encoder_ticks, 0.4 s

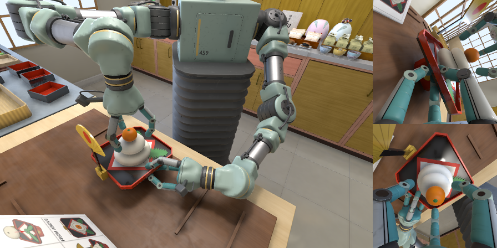R joints 101 58 -98 118 129 -107 -63, 429 -290 164, 0 1 -100, -91 41 0, 82, tips 0 -54 146, 40 23 147, -41 24 147. L joints 57 -3 -74 45 -57 70 -119, 483 -236 75, -30 -95 -12, -5 -12 99, 0, tips 0 11 145, 5 -5 145, -5 -4 146. Torso joints 347. Base. Camera 816 -183 515, -77 10 -63, 8 100 5
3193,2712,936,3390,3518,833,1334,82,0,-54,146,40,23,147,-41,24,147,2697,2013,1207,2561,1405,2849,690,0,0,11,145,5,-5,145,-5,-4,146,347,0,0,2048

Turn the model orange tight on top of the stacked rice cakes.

3166,2710,977,3388,3532,795,1118,57,0,-36,146,30,17,147,-31,17,147,2697,2013,1206,2561,1405,2849,691,39,0,-16,126,-27,16,113,29,17,111,347,0,0,2048
